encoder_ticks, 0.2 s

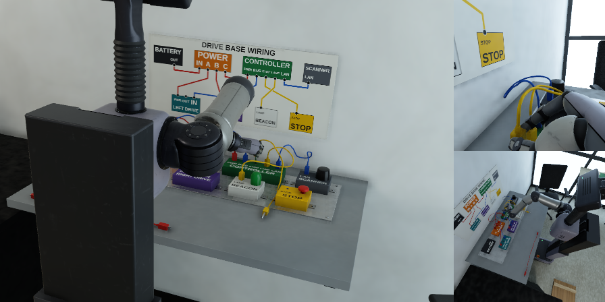R joints 107 1 27 74 -115 -68 -167, 669 -136 95, 78 -6 -62, 1 -99 10, 3, tips 15 28 104, 14 50 105, 6 38 52, -8 36 47. Torso joints 775. Base. Camera -854 -519 735, 88 28 -38, 33 -94 5
3266,2062,2357,2889,735,1270,145,3,15,28,104,14,50,105,6,38,52,-8,36,47,775,0,0,2048

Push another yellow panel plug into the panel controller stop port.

3247,2053,2348,2873,731,1270,151,0,15,50,95,17,27,94,6,38,52,-8,36,46,775,0,0,2048
